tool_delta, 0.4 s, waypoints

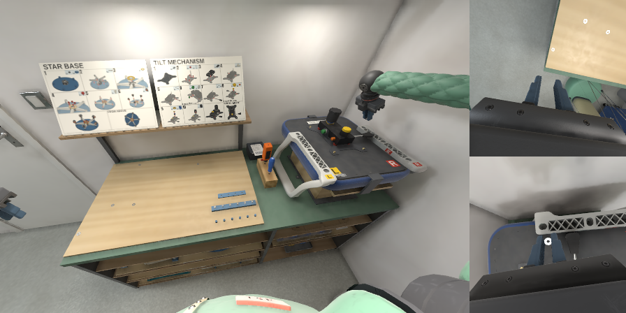R 693 408 736, 49 87 11, 27 -3 -96, 15. L -749 509 250, 0 100 0, 99 0 16, 26. Base. Head -6 43. Camera 1528, 0 69 73, 100 0 0

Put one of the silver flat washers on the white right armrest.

R514487567497504513491 L500500500500500500500 B500500500
